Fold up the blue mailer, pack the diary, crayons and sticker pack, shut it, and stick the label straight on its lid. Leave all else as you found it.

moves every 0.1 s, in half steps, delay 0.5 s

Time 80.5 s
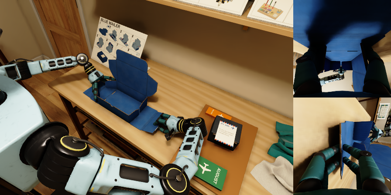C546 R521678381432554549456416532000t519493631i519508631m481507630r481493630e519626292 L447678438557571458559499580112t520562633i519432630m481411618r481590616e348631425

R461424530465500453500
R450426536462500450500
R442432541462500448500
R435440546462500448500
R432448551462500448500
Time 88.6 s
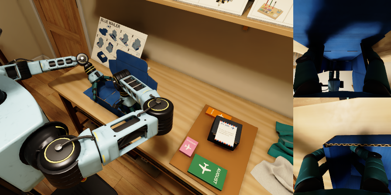C546 R486676395514598489423517562036t519472631i519524631m481526631r481473631e513604335 L447678438557571458560499580112t519562633i519432630m481407614r481590616e348631425

R505500493i500481493m500480493r500521493
R505500495500500502500t500514496i500486495m500484495r500520493
R505500495503500504500i500488496m500486496
R505500495505500507500
R505500495508500511500
R503500495511500514500t500509497m500488495r500515494
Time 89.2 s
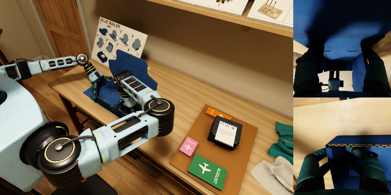C546 R487676394514598489424517562020t519478629i519514628m481516628r481480630e514604334 L447678438557571458560499580112t519562633i519431630m481407614r481590616e348631425

R504498497513500516500
R502498498513500516500t500506498r500512495
R500498500510500512500
hold
hold
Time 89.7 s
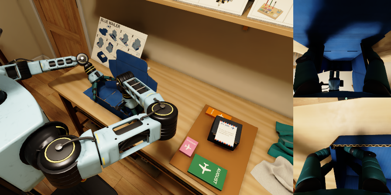C546 R488676393509599493423512563011t519484628i519511628m481512628r481486629e516604331 L447678438557571458560499580112t519562633i519431630m481407614r481590616e348631425

R498500500
hold
hold
Rt500503500i500495498m500494498r500508497
R498500500500500502500t500501500i500498499m500497499r500505498
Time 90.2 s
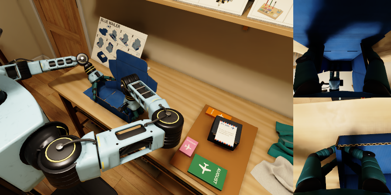C546 R489676393501600500422501563007t519486628i519509627m481510628r481488628e519605325 L447678438557571458560499580112t519562633i519431630m481407614r481590616e348631425

Rt500499501i500501500m500499500r500503499
Rt500498501i500502501m500501500r500501500
Ri500503501m500502500r500501500
Rt500503500i500497500m500498500r500504500
Rm500496500
Rt500503500i500497500
Rr500505499 L499508496
L497502496
L489494504m500502502
